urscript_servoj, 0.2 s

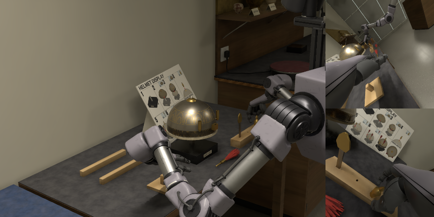R joints 43 14 70 23 -79 -19, 679 -358 850, -1 0 -100, 97 26 -1, 26, tips 15 18 125, 23 74 125, 5 43 74, -11 40 66, -27 38 60. L joints 13 43 110 88 -88 -51, 459 310 866, 6 -18 -98, -25 95 -19, 42, tips 69 -88 86, 30 -140 101, 5 -149 106, -20 -141 101, -44 -119 89. Torso joints 365. Base. Camera -756 1205 1674, 76 -55 -34, -59 -81 -3
servoj([0.7496, 0.2423, 1.2174, 0.4040, -1.3710, -0.3289]) # right
rq_move(186) # right
set_thumb([0.015, 0.018, 0.125]) # right
set_index([0.023, 0.074, 0.125]) # right
set_middle([0.005, 0.043, 0.074]) # right
set_ring([-0.011, 0.040, 0.066]) # right
set_little([-0.027, 0.038, 0.060]) # right
servoj([0.2260, 0.7589, 1.9237, 1.5386, -1.5347, -0.8834]) # left
rq_move(144) # left
set_thumb([0.069, -0.088, 0.086]) # left
set_index([0.030, -0.140, 0.101]) # left
set_middle([0.005, -0.149, 0.106]) # left
set_ring([-0.020, -0.141, 0.101]) # left
set_little([-0.044, -0.119, 0.089]) # left
set_torso([0.365])
set_base([0.000, 0.000, 0.0000])

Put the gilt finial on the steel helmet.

servoj([0.7460, 0.2420, 1.2121, 0.4038, -1.3611, -0.3316]) # right
set_thumb([0.015, 0.017, 0.124]) # right
set_index([0.023, 0.074, 0.126]) # right
set_middle([0.005, 0.043, 0.075]) # right
rq_move(145) # left
set_middle([0.005, -0.149, 0.107]) # left
set_ring([-0.020, -0.142, 0.102]) # left
set_little([-0.043, -0.120, 0.088]) # left
set_base([0.000, 0.000, -0.0001])
